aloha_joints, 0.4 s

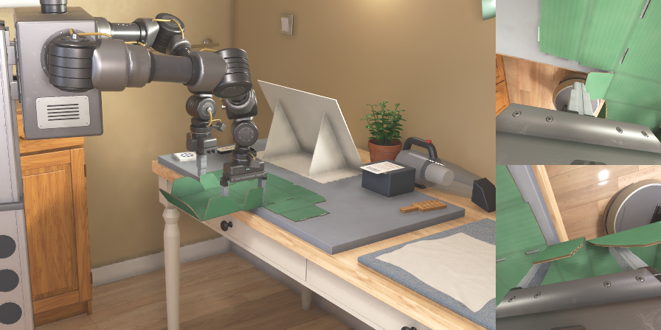R joints 85 -8 -124 66 -58 9 63, 530 -1 39, -1 -1 -100, -97 -26 1, 109. L joints 89 30 -122 104 -58 -8 -2, 472 242 59, 0 0 -100, 28 -96 0, 0. Torso joints 774. Base. Camera -53 -1805 733, 30 91 -29, 95 -31 1
[1.555, 0.529, -2.134, 1.816, -1.018, -0.145, -0.040, 0.00, 1.485, -0.145, -2.156, 1.159, -1.016, 0.150, 1.108, 0.99, 0.774, 0.000, 0.000, 0.000]

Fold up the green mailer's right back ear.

[1.594, 0.448, -2.085, 1.797, -1.069, -0.086, 0.029, 0.00, 1.462, -0.171, -2.178, 1.082, -1.021, 0.216, 1.063, 1.00, 0.773, 0.000, 0.000, 0.000]
